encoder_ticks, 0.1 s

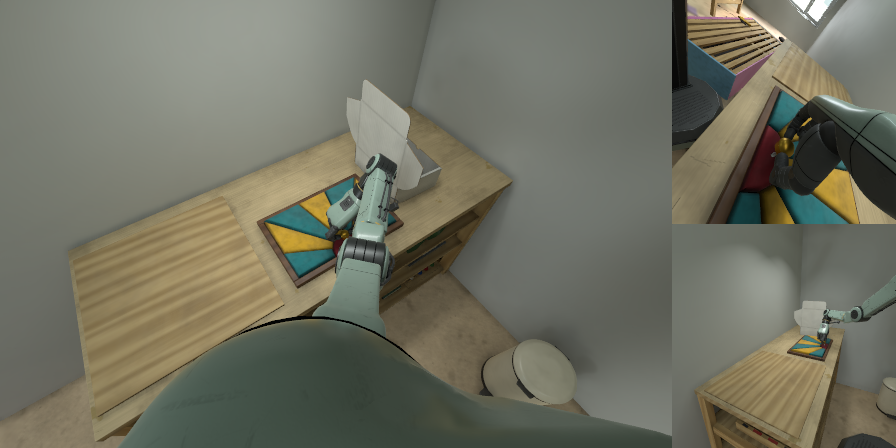R joints 28 43 44 30 -110 -125, 602 -185 60, 0 1 -100, -20 98 1, 14, tips 23 33 129, 24 78 131, 8 54 76, -13 52 68. Torso joints 763. Base. Camera 100 -20 872, 56 -15 -82, -27 -96 0
2368,2534,2551,2388,794,625,14,23,33,129,24,78,131,8,54,76,-13,52,68,763,0,0,2048

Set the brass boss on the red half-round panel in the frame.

2372,2540,2534,2376,802,612,0,23,40,126,25,68,127,8,53,76,-13,52,68,763,0,0,2048
